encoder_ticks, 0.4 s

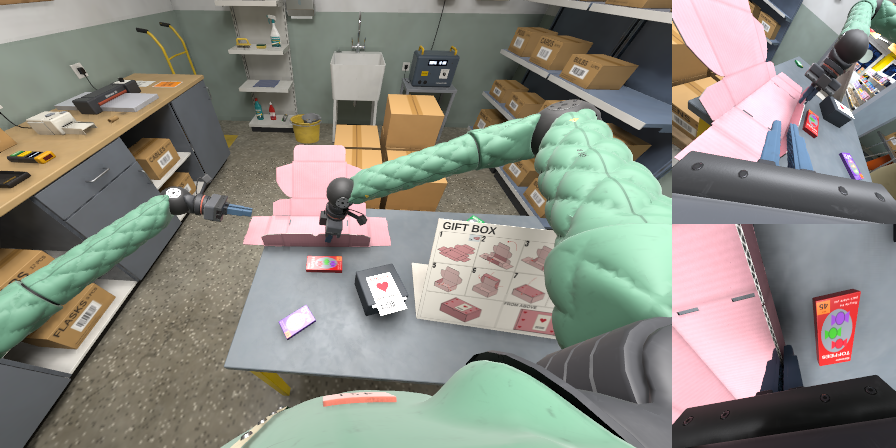R joints 90 44 -115 120 -104 56 2, 635 -109 53, 6 20 -98, -97 24 -1, 3. L joints 46 49 -57 98 130 -59 -56, 743 141 133, -11 -94 -33, -94 0 34, 10. Torso joints 716. Base. Head -13 47. Camera 140 -17 674, 66 -16 -74, -23 -97 0
3077,2550,739,3409,863,2690,2075,3,2573,2610,1398,3161,3525,1378,1407,10,716,0,0,2048,1896,2583

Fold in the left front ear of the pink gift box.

3076,2549,738,3406,868,2690,2071,0,2635,2661,1288,3285,3344,1402,1596,0,716,0,0,2048,1896,2583
